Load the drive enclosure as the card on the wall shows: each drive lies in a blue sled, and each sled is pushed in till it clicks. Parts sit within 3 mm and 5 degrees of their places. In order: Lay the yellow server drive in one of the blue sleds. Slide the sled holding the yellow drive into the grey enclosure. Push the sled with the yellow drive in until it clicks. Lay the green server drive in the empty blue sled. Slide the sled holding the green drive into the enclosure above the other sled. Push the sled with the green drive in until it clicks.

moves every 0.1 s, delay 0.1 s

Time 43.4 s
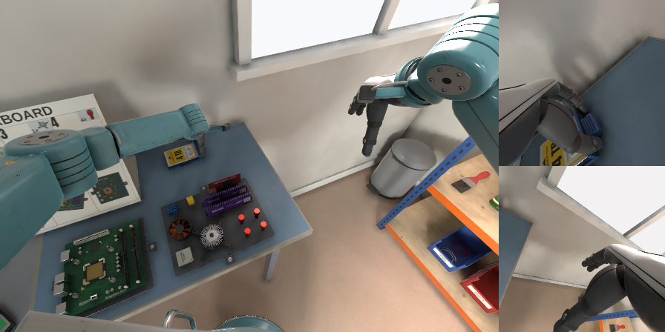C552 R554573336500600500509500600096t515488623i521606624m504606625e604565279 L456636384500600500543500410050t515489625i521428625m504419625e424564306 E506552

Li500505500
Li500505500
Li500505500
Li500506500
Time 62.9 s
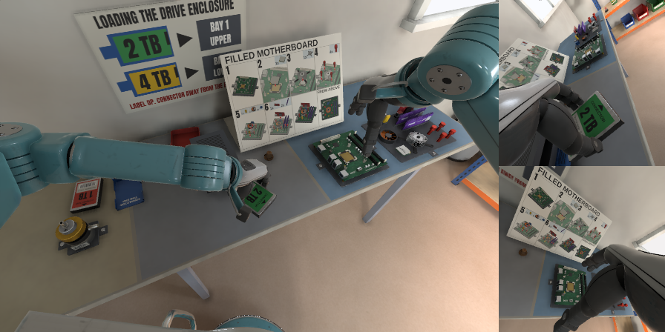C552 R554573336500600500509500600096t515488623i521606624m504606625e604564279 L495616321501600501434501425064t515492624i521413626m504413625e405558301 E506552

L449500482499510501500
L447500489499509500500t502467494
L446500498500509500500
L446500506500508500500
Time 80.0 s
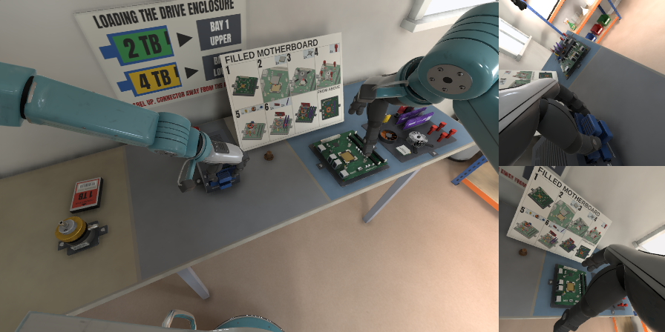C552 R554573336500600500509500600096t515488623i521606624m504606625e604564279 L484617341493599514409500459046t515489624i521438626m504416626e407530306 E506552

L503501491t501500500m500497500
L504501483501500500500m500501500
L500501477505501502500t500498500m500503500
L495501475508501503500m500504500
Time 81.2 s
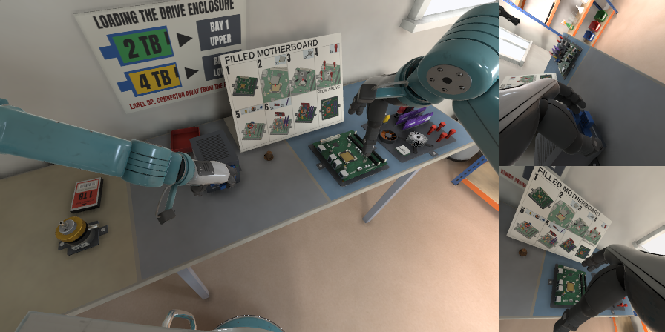C552 R554573336500600500509500600096t515488623i521606624m504606625e603564279 L476618330490597524408500461058t515490624i521417626m505417625e396535300 E506552

L492500517m498499500
L491500520m496499500
hold
L492501517m493499501
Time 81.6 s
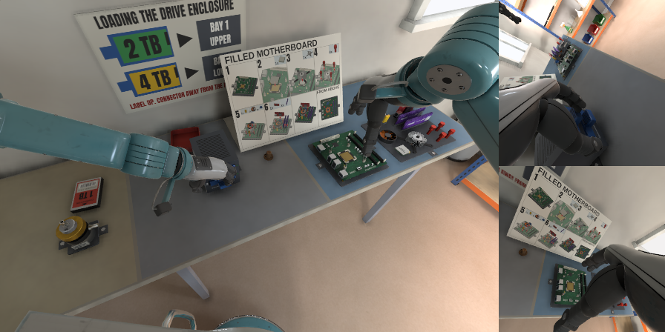C552 R554573336500600500509500600096t515488623i521606624m504606625e603565280 L475618333491597523407500464058t515490624i522417626m510417625e396533301 E506552

Lm492499501
Lm491499501
L494501515m490499501
L498501505
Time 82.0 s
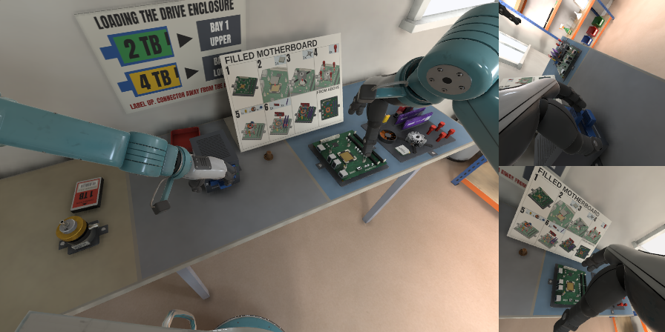C552 R554573336500600500509500600096t515488623i521606624m504606625e603565280 L475618333492597523407500464058t515490624i522416626m509417625e395533301 E506552

L503501493t500503500i499497500m492496501
L509499481t500509500i500491500m491489501
L514495469t500509500i500491500m492487500
L518492458m500493500e508509505
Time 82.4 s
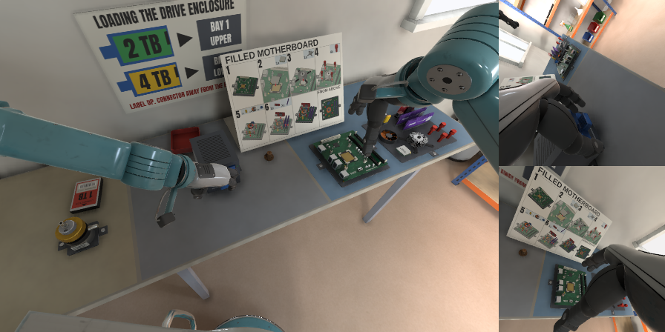C552 R554573336500600500509500600096t515488623i521606624m504606625e604564279 L478617324489596524408500461074t515497624i521409626m498407626e396537300 E506552

L520490455t500503500m505499500e513508508
L517491461m506502500e515509508
L513493470e513508507
L507496483e508504505
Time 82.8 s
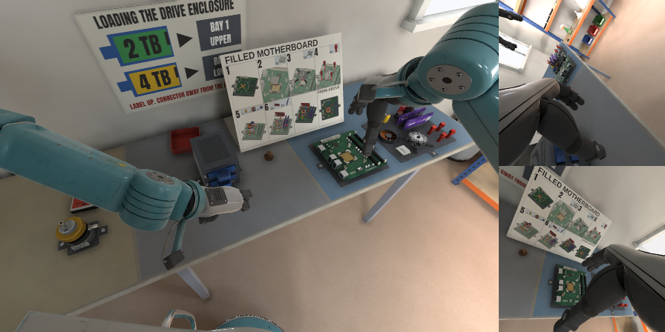C552 R554573336500600500509500600096t515488623i521606624m504606625e603564279 L485614309489596525408500460078t515500624i521407626m503406626e400540303 E506552

Le503501502
hold
hold
hold
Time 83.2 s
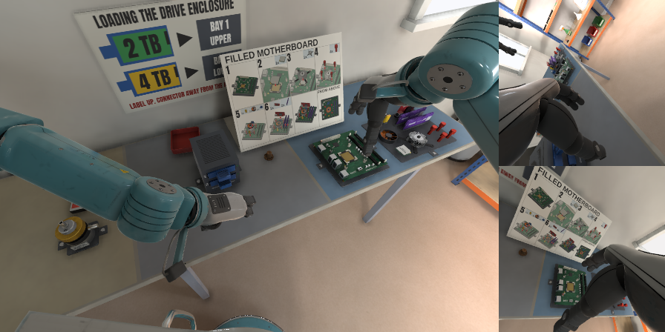C552 R554573336500600500509500600096t515488623i521606624m504606625e604564279 L486613306489596524408500460078t515500624i521407626m504406626e402541304 E506552

hold
hold
hold
hold
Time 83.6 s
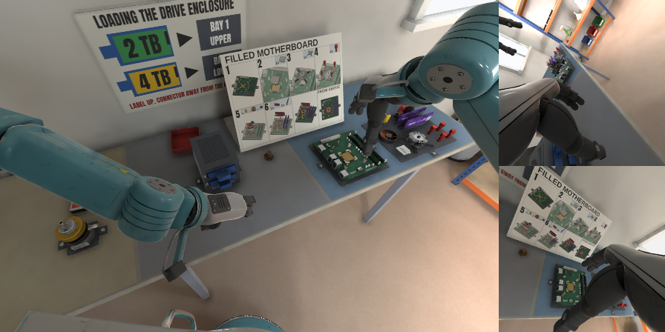C552 R554573336500600500509500600096t515488623i521606624m504606625e604564279 L486613306489596524408500460078t515500624i521407626m504406626e402541304 E506552

hold
hold
hold
hold
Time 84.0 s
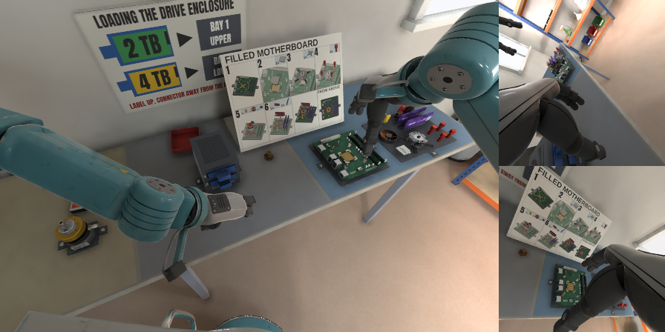C552 R554573336500600500509500600096t515488623i521606624m504606625e604564279 L486613306489596524408500460078t515500624i521407626m504406626e402541304 E506552

done
